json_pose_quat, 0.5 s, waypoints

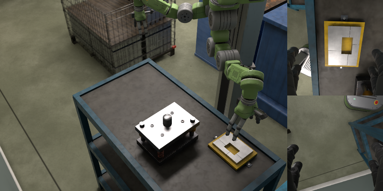R 443 -299 1052, 0 -1 -100, -17 99 -1, 126, tips 18 -74 147, 18 74 147, -18 74 147, -18 -74 147. L 90 652 1115, -2 4 -100, 86 51 0, 126, tips 18 74 147, 18 -74 147, -18 -74 147, -18 74 147. Base. Camera 543 1491 2152, -4 -73 -69, -99 10 -5
{"right": {"position": [0.443, -0.299, 1.052], "rotation": [0.000, 0.084, -0.996, 0.003], "gripper": 0.126, "thumb": [0.018, -0.074, 0.147], "index": [0.018, 0.074, 0.147], "middle": [-0.018, 0.074, 0.147], "ring": [-0.018, -0.074, 0.147]}, "left": {"position": [0.090, 0.652, 1.115], "rotation": [0.017, -0.495, -0.869, -0.012], "gripper": 0.126, "thumb": [0.018, 0.074, 0.147], "index": [0.018, -0.074, 0.147], "middle": [-0.018, -0.074, 0.147], "ring": [-0.018, 0.074, 0.147]}, "base": [0.000, 0.000, 0.000]}

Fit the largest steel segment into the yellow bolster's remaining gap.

{"done": true}
